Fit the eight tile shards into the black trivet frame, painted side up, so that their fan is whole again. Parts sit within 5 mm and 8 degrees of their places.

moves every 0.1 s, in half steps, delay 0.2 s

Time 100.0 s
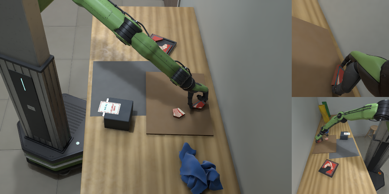C550 R578801490516594471587500549042t515508624i515586625m506544572r490540564e494713508

Rr500501498
hold
R498496499
R498482499e500482500
R498464499e500464500
R499448502e502450501
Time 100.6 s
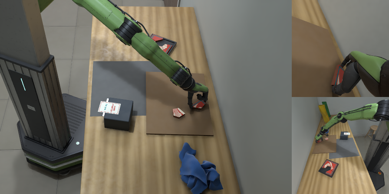C550 R578801490516594471587500549042t515508624i515586625m506544568r490541561e494713508

R497444501e504444501
R497446501e502446501
R498454499e500454500
R498468499e498468499
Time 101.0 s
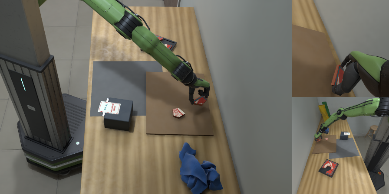C550 R578792490516595471587501549042t515508624i515586625m506544568r490541561e494704508

hold
hold
hold
hold
